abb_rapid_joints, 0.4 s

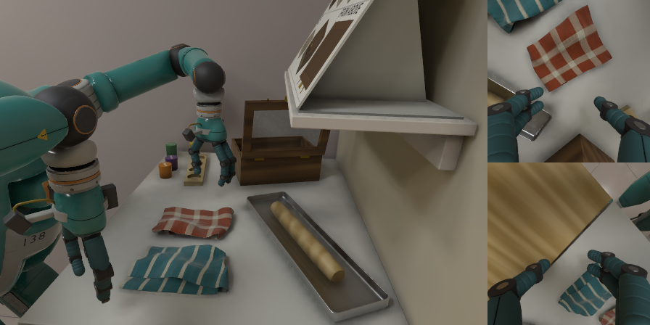R joints 112 82 -65 132 107 -92 -61, 379 -196 934, 1 0 -100, -76 65 0, 56, tips 0 -37 145, 12 36 147, -12 35 146. L joints 124 80 -84 119 107 -85 36, 446 202 931, 1 -2 -100, -87 49 -1, 76, tips 0 47 146, 12 -46 147, -12 -46 147. Torso joints 378. Base. Camera 648 -545 1269, -15 92 -37, 99 17 2
T_ROB_R: MoveAbsJ [112.1,81.9,-64.7,132.4,107.1,-91.8,-61.4], vmax, fine, tool0;
T_ROB_R: g_MoveTo 55.8;
T_ROB_R: Set_thumb [0.0,-37.1,145.3];
T_ROB_R: Set_index [11.5,36.1,146.7];
T_ROB_R: Set_middle [-11.5,35.5,146.5];
T_ROB_L: MoveAbsJ [124.1,79.8,-83.6,118.7,106.7,-85.2,35.8], vmax, fine, tool0;
T_ROB_L: g_MoveTo 76.1;
T_ROB_L: Set_thumb [0.0,47.3,145.8];
T_ROB_L: Set_index [11.5,-45.7,146.7];
T_ROB_L: Set_middle [-11.5,-46.2,146.6];
Set_torso [378.5];
Set_base [0.0,0.0,0.0];

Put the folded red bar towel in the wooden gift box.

T_ROB_R: MoveAbsJ [112.2,81.9,-64.7,132.4,107.1,-92.0,-61.3], vmax, fine, tool0;
T_ROB_R: g_MoveTo 56.4;
T_ROB_R: Set_thumb [0.0,-37.2,145.3];
T_ROB_R: Set_index [11.5,36.7,146.5];
T_ROB_R: Set_middle [-11.5,36.3,146.4];
T_ROB_L: MoveAbsJ [123.0,98.6,-81.2,125.3,109.9,-89.2,-8.2], vmax, fine, tool0;
T_ROB_L: g_MoveTo 76.7;
T_ROB_L: Set_thumb [0.0,47.8,145.8];
T_ROB_L: Set_index [11.5,-46.8,146.0];
T_ROB_L: Set_middle [-11.5,-46.6,146.2];
Set_base [-0.1,0.0,0.0];
